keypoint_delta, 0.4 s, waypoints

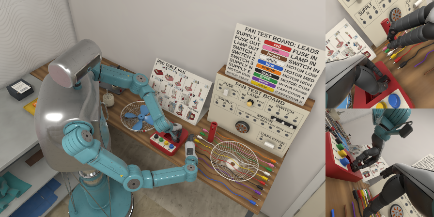R 191 1189 880, 30 70 64, -11 -65 76, 96, tips 15 -12 123, 21 106 124, 4 106 125. L 110 1216 960, 8 99 -6, -61 0 -79, 10, tips 15 -29 124, 15 -65 125, 7 -42 72. Base. Camera 1281, 2 71 70, 100 -2 0

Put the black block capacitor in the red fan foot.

R500500500t500500500i500500500 L500500501502500503496500496t500497500i500503500m499498502
